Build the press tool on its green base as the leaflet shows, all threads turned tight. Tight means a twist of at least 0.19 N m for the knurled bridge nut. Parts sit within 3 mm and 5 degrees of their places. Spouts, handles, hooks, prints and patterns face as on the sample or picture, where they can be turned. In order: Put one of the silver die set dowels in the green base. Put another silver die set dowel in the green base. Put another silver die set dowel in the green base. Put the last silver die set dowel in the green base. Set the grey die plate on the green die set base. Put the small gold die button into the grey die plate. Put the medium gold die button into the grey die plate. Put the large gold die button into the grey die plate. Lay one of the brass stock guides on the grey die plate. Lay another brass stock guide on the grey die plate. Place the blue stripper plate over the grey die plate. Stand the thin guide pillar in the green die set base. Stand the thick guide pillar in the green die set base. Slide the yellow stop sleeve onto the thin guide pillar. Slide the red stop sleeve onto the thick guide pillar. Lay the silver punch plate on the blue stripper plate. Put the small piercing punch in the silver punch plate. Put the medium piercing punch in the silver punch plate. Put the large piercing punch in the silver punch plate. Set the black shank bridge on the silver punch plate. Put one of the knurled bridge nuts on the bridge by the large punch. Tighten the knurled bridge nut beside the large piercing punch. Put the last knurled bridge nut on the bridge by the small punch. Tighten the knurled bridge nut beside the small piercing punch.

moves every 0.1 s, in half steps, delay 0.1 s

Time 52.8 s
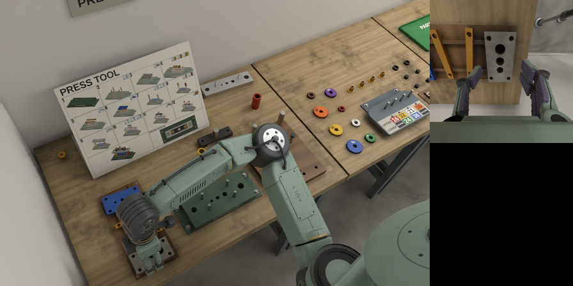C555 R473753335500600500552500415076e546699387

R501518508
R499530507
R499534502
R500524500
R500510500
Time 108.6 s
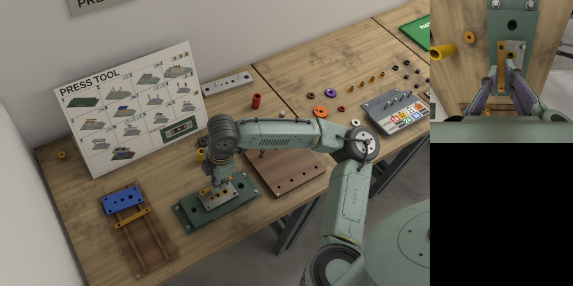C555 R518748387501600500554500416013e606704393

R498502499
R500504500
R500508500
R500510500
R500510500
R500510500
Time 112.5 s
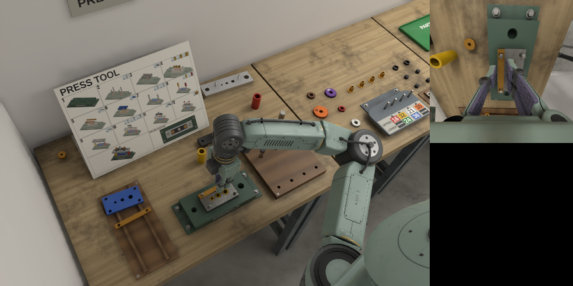C555 R521749389500600500554500416017e610708393

hold
hold
hold
hold
R500502500
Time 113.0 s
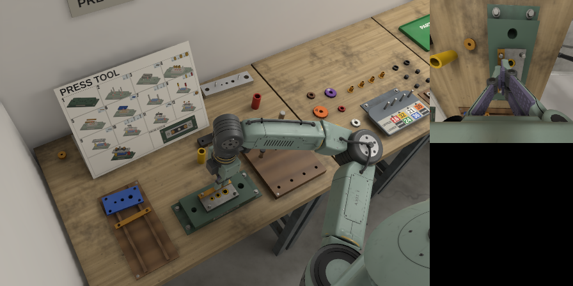C555 R521749389500600500554500416000e610708393

R500508500
R500512500
R500512500e503502500
R500512500e503502500
R500512500e503502500
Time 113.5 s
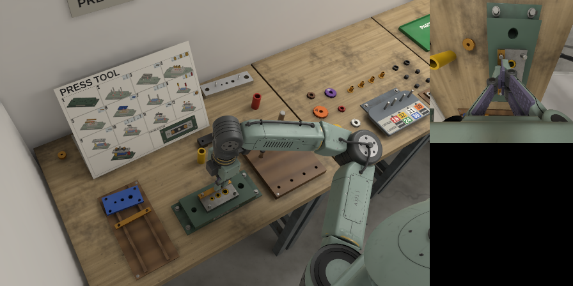C555 R521751389500600500554500416000e610709393

R500512500
R500514500
R502520501
R502524501
R502528501
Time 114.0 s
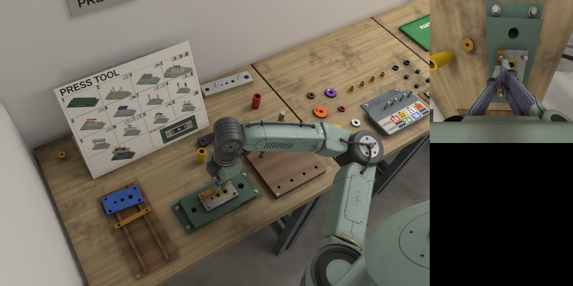C555 R521752389499600500554501416000e610709393

R500534500
R502538501
R498504503500500500500
R500504503498500499500
hold
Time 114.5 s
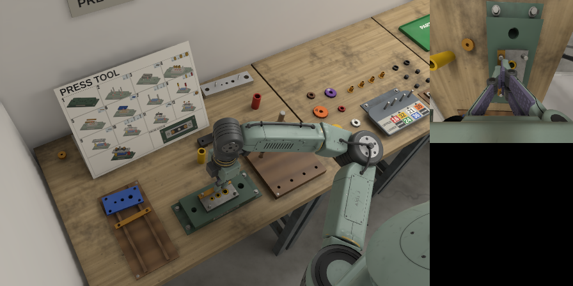C555 R521752389500600501554501416000e610709393

hold
R501504498
hold
R501504498500500500528
R503500500e502490497
R501494498e503474492
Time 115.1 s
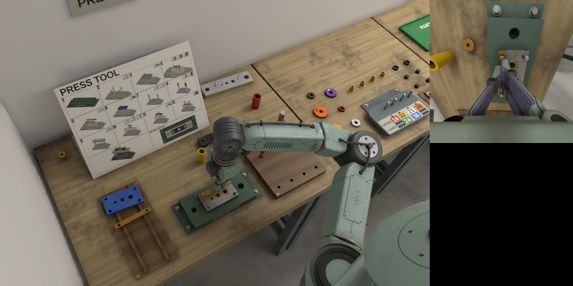C555 R521752389500600501554501416000e610709393

R489478494e492456491
R470462487e471452495
R442464477e439462506
R415480469e413474514
R398492462e394486516
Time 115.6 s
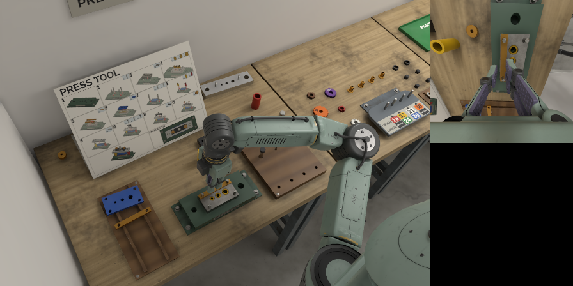C555 R513746385500600500554500416021e604700392

R395500459e389502515
R398506462500498500500e391502507
R395510459e392502499
R395514459e393500491
R397516460e397504486
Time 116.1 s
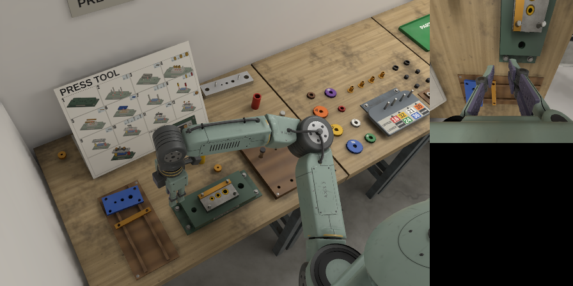C555 R485747375501600500555500416028e575698394

R400520463e401508481
R404524464e404512476
R424530471500498503500e429514480
R449532481
R478524493
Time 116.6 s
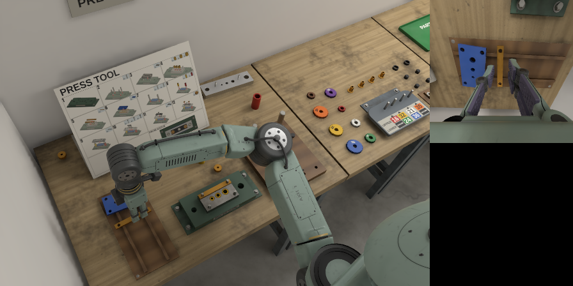C555 R461753365501600500556500417028e549701389

hold
hold
hold
R500512500500502500500
R500524500
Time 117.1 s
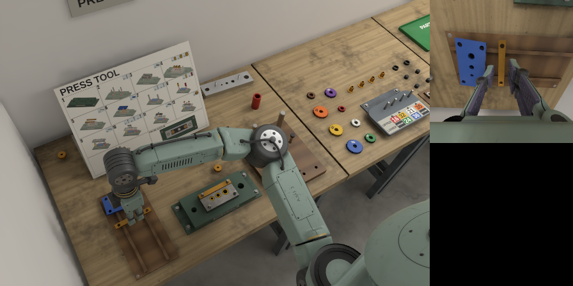C555 R460755365500600500556500417028e546702389

R500526500
R500518500
R500510500
hold
hold
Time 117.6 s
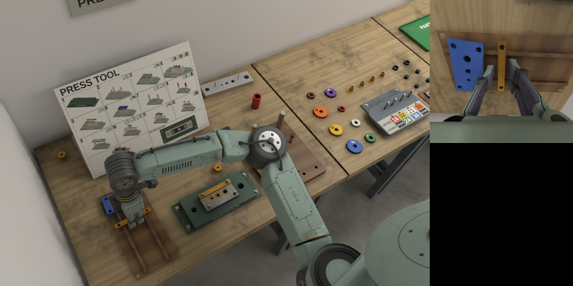C555 R459760365500600500555500416028e546705389

hold
R500500500500500500472
hold
hold
hold
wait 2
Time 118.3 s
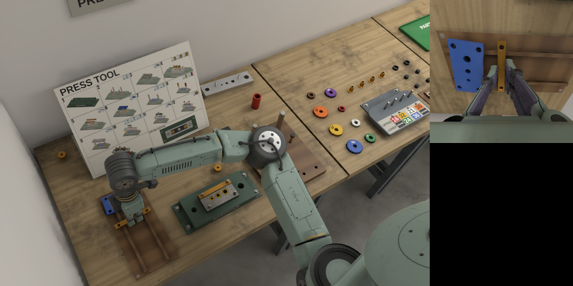C555 R459760365500600500555500416014e546705389

hold
hold
hold
hold
hold
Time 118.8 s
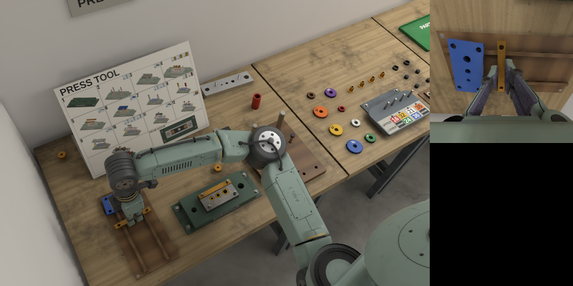C555 R459760365500600500555500416013e546705389

hold
R500496500
R504490501
R522472504
R545458510e544474509
R573454516e572470515
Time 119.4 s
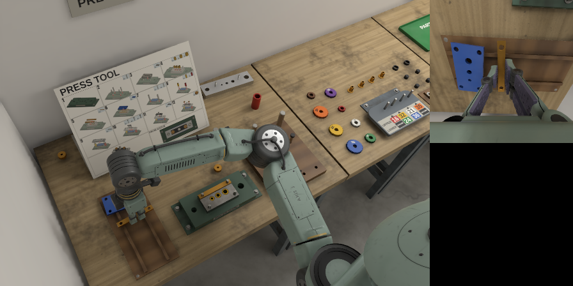C555 R463756365500600500555500416013e548704390

R595460521e591478520
R607466522498502499500e607484519
R610472522e606490514
R611476523e608494508
R611478523e610498502
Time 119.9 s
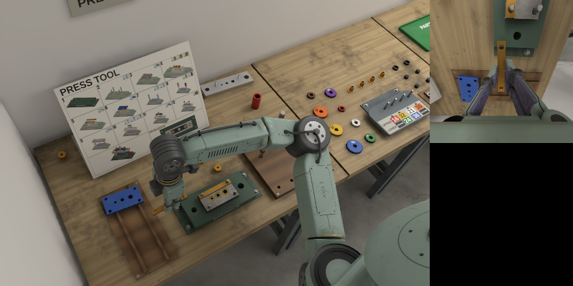C555 R486748370499600500554501416013e573698394

R611482523498502499500e611504495
R613484524e613508489
R605494521e605516485
R594506520e592522483
R563518513
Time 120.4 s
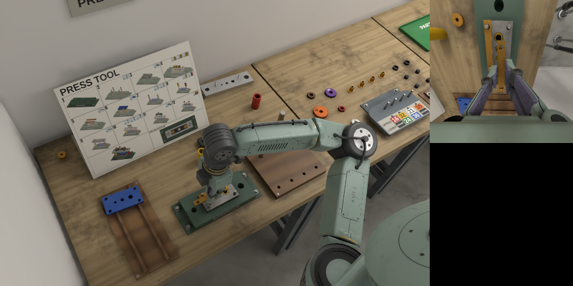C555 R517743377499600500553501415013e603700392

R532524507
R509518502
hold
R500500500
hold
R500502500
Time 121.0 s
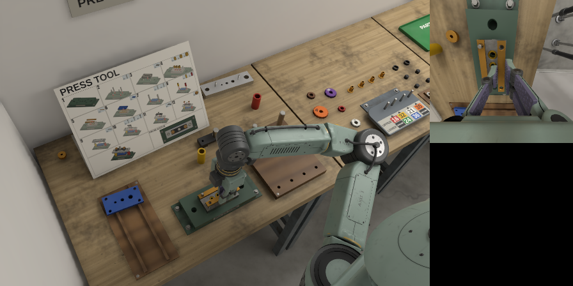C555 R524747378500600500553500415013e611704391

R500504500
R500506500
R500508500
R500510500
R500510500
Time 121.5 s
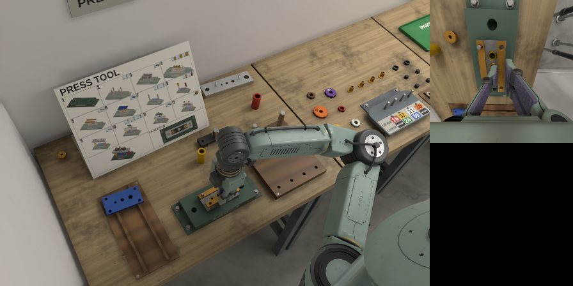C555 R524749378500600500553500415013e612705391

R500514500
R499518502
R500522503500500500500
R500520503
R500518503
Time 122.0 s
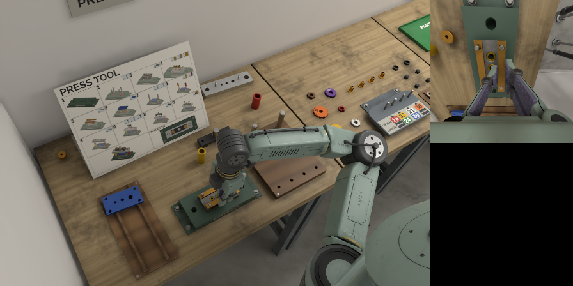C555 R524751378500600500553500415013e612706391

R500520503
R500520503
R500520503e500498500
R499500502500500500500
R499500502500500500500
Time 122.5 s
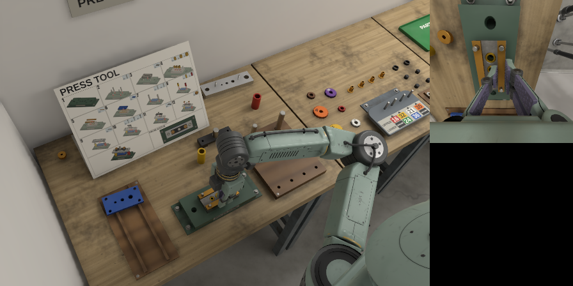C555 R524753378500600500553500415013e612707392

hold
hold
hold
hold
R500500503500500500510
R500500503503500500507
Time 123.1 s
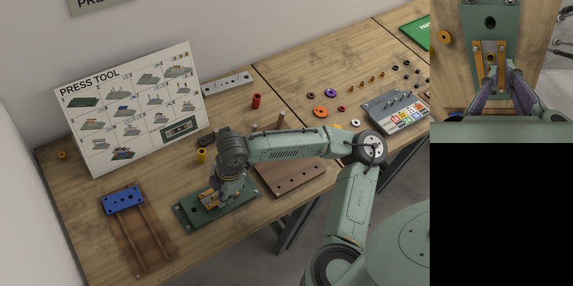C555 R524753378500600499553500415013e612707391

hold
hold
hold
hold
R497492498
R492484494
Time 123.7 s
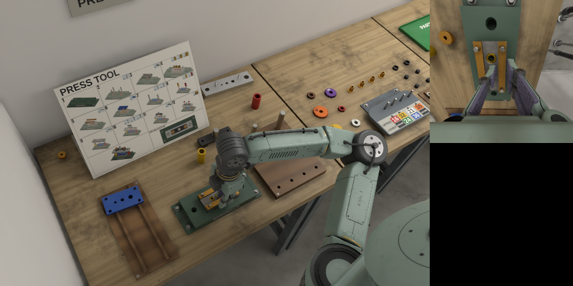C555 R524753378500600501553501415020e612706391

R486488489
R483496487
R486500492
hold
R500500500
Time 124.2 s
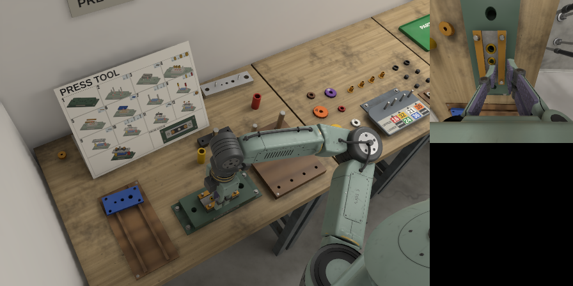C555 R520751376500600501553501415020e608704392

hold
R500500500498500499480
hold
R500500500
hold
hold
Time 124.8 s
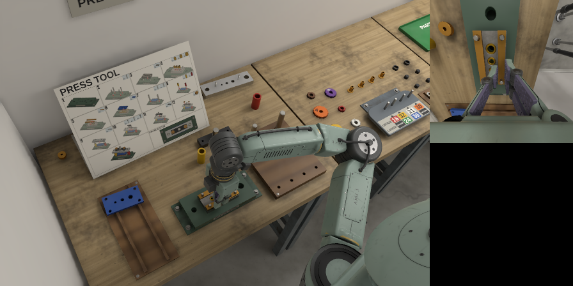C555 R520751376501600500553500415009e608704392

hold
hold
hold
R500502500
R499508502
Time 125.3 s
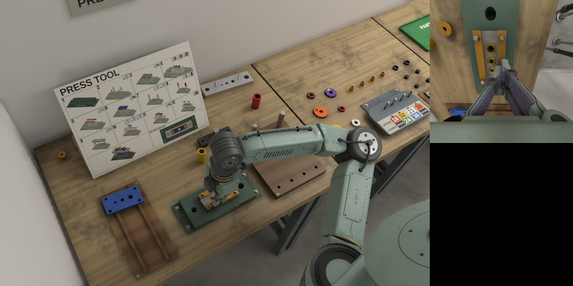C555 R520751376501600500553500415000e608704392

R499512502
R500512500
R500512500
R500516500
R500520500500500500500
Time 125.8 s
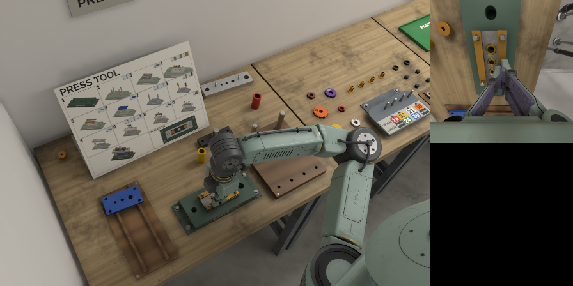C555 R520752376500600500553500415000e608706393

R500522500
R500528500
R500532500
R499502502
hold
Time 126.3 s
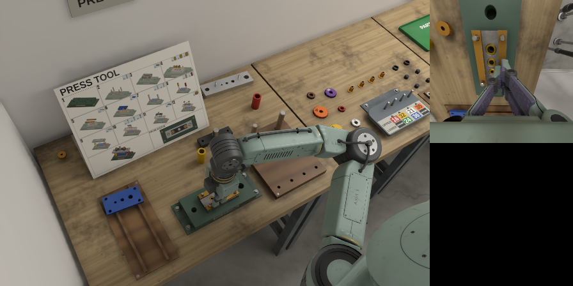C555 R520752376500600500553500415000e608706393

hold
hold
hold
hold
R501496498500500500540
